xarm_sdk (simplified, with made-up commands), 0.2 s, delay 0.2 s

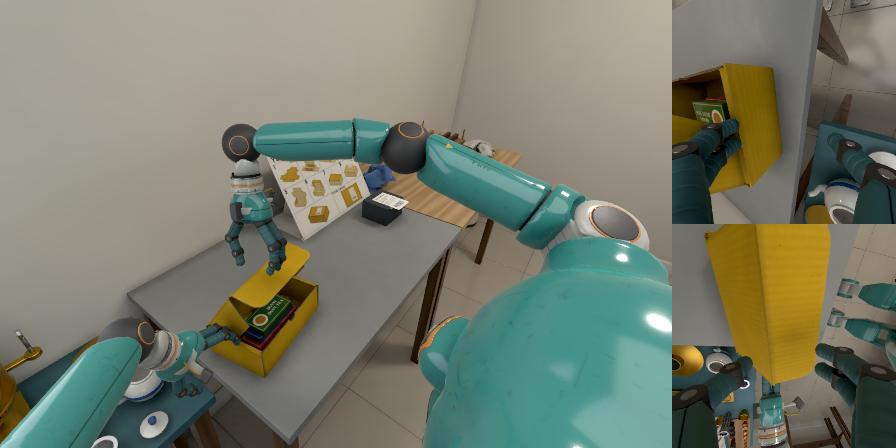R 555 13 236, -21 16 -96, -96 -23 16, 68, tips 0 -43 146, 12 42 147, -12 42 147. L 548 151 63, 9 -52 -85, -4 85 -52, 96, tips 0 57 146, 12 -56 146, -12 -55 147. Base. Camera 91 332 679, 53 -65 -54, -77 -64 2
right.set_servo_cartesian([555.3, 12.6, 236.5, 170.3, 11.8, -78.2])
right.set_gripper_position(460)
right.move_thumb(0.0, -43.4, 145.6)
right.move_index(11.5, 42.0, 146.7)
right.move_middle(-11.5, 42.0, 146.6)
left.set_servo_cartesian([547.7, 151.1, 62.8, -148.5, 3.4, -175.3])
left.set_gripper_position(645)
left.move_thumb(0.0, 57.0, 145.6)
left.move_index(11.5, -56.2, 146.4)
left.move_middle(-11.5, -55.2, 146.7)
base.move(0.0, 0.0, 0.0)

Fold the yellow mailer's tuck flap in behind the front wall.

right.set_servo_cartesian([563.8, 12.5, 236.9, 168.1, 12.0, -80.2])
right.set_gripper_position(478)
right.move_thumb(0.0, -44.7, 145.6)
right.move_index(11.5, 43.6, 146.7)
right.move_middle(-11.5, 43.4, 146.6)
left.set_servo_cartesian([542.6, 153.9, 48.8, -151.2, 2.9, -176.3])
left.set_gripper_position(544)
left.move_thumb(0.0, 56.6, 145.5)
left.move_index(11.5, -31.7, 146.6)
left.move_middle(-11.5, -52.2, 147.7)
